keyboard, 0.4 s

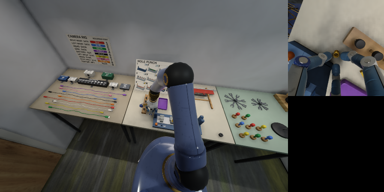R 53 745 419, -7 99 -10, 12 11 99, 22, tips 0 -19 146, 16 10 146, -16 9 147. Base. Camera 790, 0 79 62, 100 0 0

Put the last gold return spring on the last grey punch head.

> f19 x1
